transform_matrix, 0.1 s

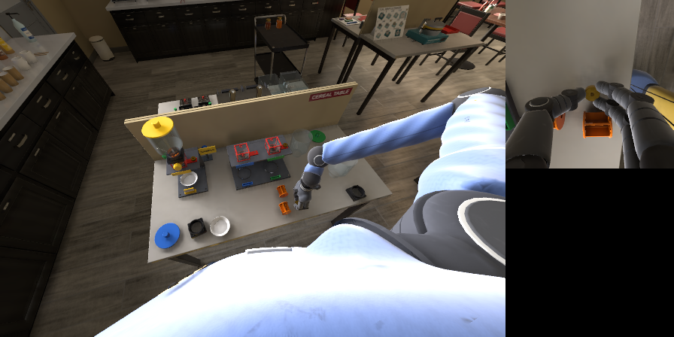R 417 -360 46, 0 0 -100, -100 9 0, 14, tips 0 -18 176, 15 19 178, -15 18 177. Base. Head -15 56. Camera 123 -27 929, 54 -14 -83, -26 -97 0
matrix: -0.091 -0.996 0.002 0.417 -0.996 0.091 0.004 -0.360 -0.004 -0.002 -1.000 0.046; gripper: 0.014; thumb: 0.000 -0.018 0.176; index: 0.015 0.019 0.178; middle: -0.015 0.018 0.177
base: 0.000 0.000 0.000
head: -0.261 0.977

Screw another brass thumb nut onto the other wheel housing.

matrix: -0.050 -0.999 0.002 0.451 -0.999 0.050 0.005 -0.357 -0.005 -0.002 -1.000 0.081; gripper: 0.000; thumb: 0.000 0.002 0.167; index: 0.015 0.002 0.172; middle: -0.015 0.005 0.172
